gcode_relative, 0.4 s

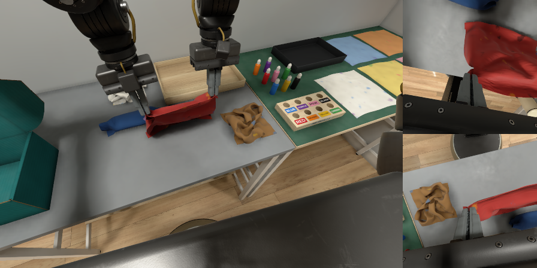R 467 -137 202, -18 3 -98, -10 99 5, 2. L 445 53 198, -17 -7 -98, 13 -99 5, 2. Base. Head -14 55. Camera 120 -18 514, 56 -14 -82, -24 -97 0

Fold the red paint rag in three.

T1 G91 G1 X-33.5 Y-3.9 Z-23.1 A0.5 B-3.3 C0.0 S4.2
T2 G91 G1 X-33.1 Y-3.6 Z-22.9 A0.4 B-3.2 C0.0 S4.3
